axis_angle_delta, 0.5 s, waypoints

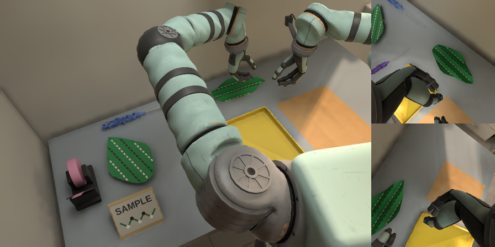R 533 -11 925, 4 71 -71, -5 -70 -71, 13, tips 13 27 105, 17 53 106, 3 52 105. L 573 67 936, 12 -74 -66, 26 -62 74, 14, tips 12 -26 104, 17 -53 106, 3 -53 105. Base. Camera -116 297 1569, 63 -1 -77, -12 -99 -8

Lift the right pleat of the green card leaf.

right position: 0.2 0.6 -0.8; rotation: -0.70 0.02 -0.71 4.5; gripper: 1.3; thumb: 0.0 0.0 0.0; middle: 0.0 0.0 0.0
left position: 0.9 -0.3 -0.6; rotation: 0.68 -0.42 -0.60 12.6; gripper: 1.4; thumb: 0.0 0.0 0.0; index: 0.0 0.0 -0.1; middle: 0.0 0.0 0.0
